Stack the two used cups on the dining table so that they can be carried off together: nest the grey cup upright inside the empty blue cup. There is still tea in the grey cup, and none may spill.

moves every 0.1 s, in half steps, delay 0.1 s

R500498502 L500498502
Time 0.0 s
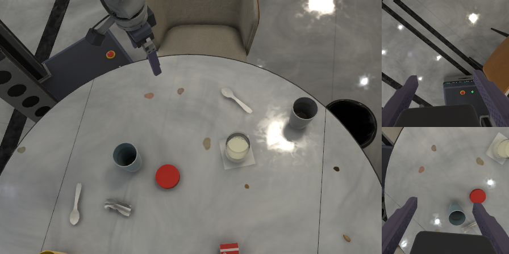C569 R465669361500600500557500418080e445607376 L471669611500600500557500418080e450607596

R506498501500502498500
R516498502500506498500
R537498501501512496500 L498498500
R559498502500520492500
R581496504501526488500
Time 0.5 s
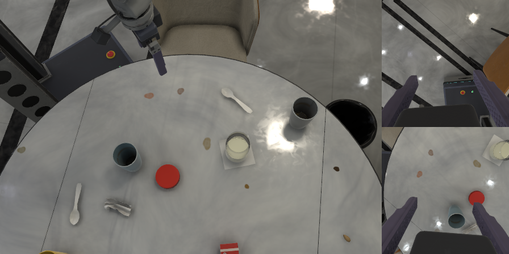C569 R469669361501600500554500416080e448607376 L471669611500600500557500418080e450607596

R596496505501530486500
R604496503501534486500
R608494504501536486500
R606494504502534484500
R606492504502534484500
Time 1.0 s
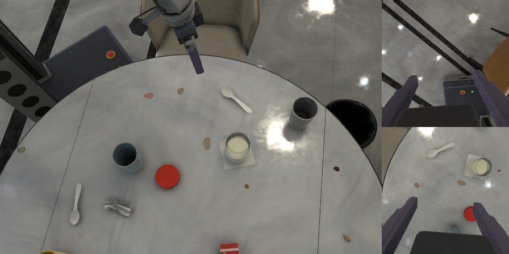C569 R495669362513599499526496404080e464607376 L471669611500600500557500418080e450607596

R604492503502534484500
R606490504502534484500
R607490502502534484500
R605490501501534486500
R605490501501536486500
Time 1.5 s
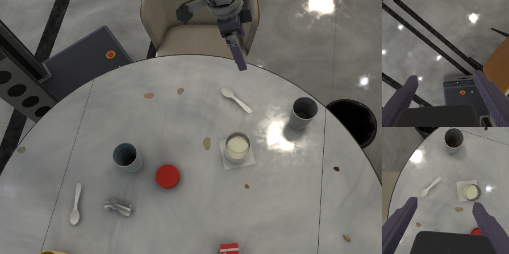C569 R522667363525597495496496400080e482607377 L471669611500600500557500418080e450607596

R604488503502536484500
R598488504501532486500
R586488501501528488500
R568490500500522490500
R545490501500516492500
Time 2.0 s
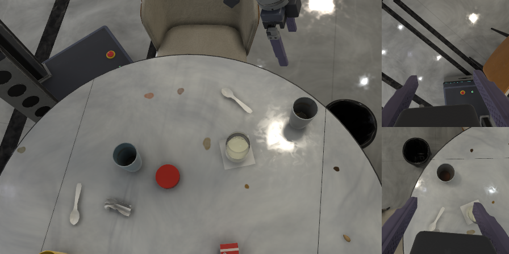C569 R547666363533594488469499405080e501607379 L471669611500600500557500418080e450607596

R522492501
L498498501
R500496502
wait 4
R498498501 L498500501
R498504501e500508500 L498506501e500508500
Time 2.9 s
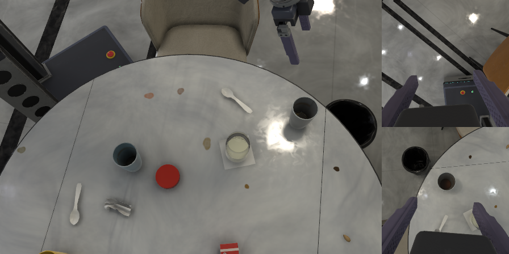C569 R551665363535593486464500407080e506607381 L471669611500600500557500418080e450607596

R498514500e500518500 L498516501e500518500
R498524500e500528500 L500526500e500528500
R498534500e500536500 L500536500e500536500
R498542501e500544500 L498544500e500544500
R498550501e502548500 L498552501e500548500
